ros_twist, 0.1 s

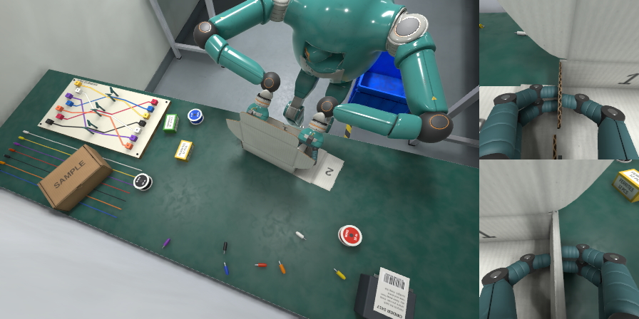R 574 -114 25, 71 -6 -70, -4 -100 4, 10, tips 0 -19 129, 12 8 129, -12 8 129. L 587 113 26, 81 -2 -59, -3 -100 -1, 0, tips 0 8 128, 12 -8 130, -12 -7 132. Base. Camera 913 165 824, -28 -30 -91, -52 85 -12

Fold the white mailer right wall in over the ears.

right_twist: {linear: {x: 0.004, y: -0.002, z: 0.001}, angular: {x: -0.01, y: 0.01, z: 0.03}}
right_gripper: {position: 0.000}
right_thumb: {thumb_x: 0.000, thumb_y: 0.010, thumb_z: 0.003}
right_index: {index_x: 0.000, index_y: -0.016, index_z: 0.002}
right_middle: {middle_x: 0.000, middle_y: -0.016, middle_z: 0.000}
left_twist: {linear: {x: 0.000, y: 0.000, z: 0.000}, angular: {x: 0.00, y: 0.00, z: 0.00}}
left_gripper: {position: 0.000}
left_thumb: {thumb_x: 0.000, thumb_y: 0.000, thumb_z: 0.000}
left_index: {index_x: 0.000, index_y: 0.000, index_z: 0.000}
left_middle: {middle_x: 0.000, middle_y: 0.000, middle_z: 0.000}
cmd_vel: {linear: {x: 0.000, y: 0.000}, angular: {z: 0.00}}
